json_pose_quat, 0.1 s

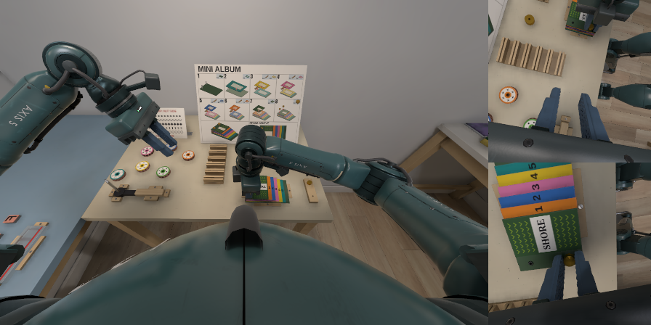R 368 -14 842, 0 0 -100, -100 -6 0, 16. L 405 191 1002, 0 -43 -90, -100 0 0, 26. Base. Head 0 50. Camera 107 0 1294, 64 0 -77, 0 -100 0
{"right": {"position": [0.368, -0.014, 0.842], "rotation": [0.002, -0.728, 0.686, 0.001], "gripper": 0.016}, "left": {"position": [0.405, 0.191, 1.002], "rotation": [0.155, 0.691, -0.689, 0.154], "gripper": 0.026}, "base": [0.000, 0.000, 0.000], "head": [0.000, 0.871]}

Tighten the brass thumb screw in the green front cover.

{"right": {"position": [0.367, -0.014, 0.842], "rotation": [0.002, -0.728, 0.685, 0.001], "gripper": 0.025}, "head": [0.002, 0.870]}
